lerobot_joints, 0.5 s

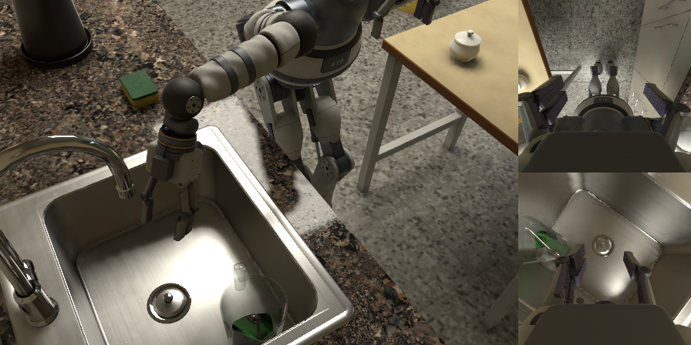R joints 147 7 -82 76 67 -62 -28, 415 -634 223, 27 -38 -88, -82 -58 0, 64. L joints 160 10 97 85 -43 -106 85, 281 -7 343, 0 0 -100, 0 -100 0, 120. Torso joints 376. Camera 950 -754 960, -56 33 -76, 50 86 1
{"right_j1.pos": 147.1, "right_j2.pos": 7.2, "right_j3.pos": -81.9, "right_j4.pos": 75.8, "right_j5.pos": 66.9, "right_j6.pos": -62.5, "right_j7.pos": -28.5, "right_grip.pos": 53, "left_j1.pos": 160.2, "left_j2.pos": 10.1, "left_j3.pos": 96.7, "left_j4.pos": 84.8, "left_j5.pos": -43.0, "left_j6.pos": -105.8, "left_j7.pos": 84.6, "left_grip.pos": 100, "t1.pos": 376.2}

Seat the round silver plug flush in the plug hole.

{"right_j1.pos": 150.4, "right_j2.pos": 6.1, "right_j3.pos": -85.0, "right_j4.pos": 73.7, "right_j5.pos": 63.8, "right_j6.pos": -67.1, "right_j7.pos": -26.5, "right_grip.pos": 58, "left_j1.pos": 160.3, "left_j2.pos": 10.2, "left_j3.pos": 96.8, "left_j4.pos": 84.9, "left_j5.pos": -43.0, "left_j6.pos": -105.8, "left_j7.pos": 84.6, "left_grip.pos": 100, "t1.pos": 376.2}
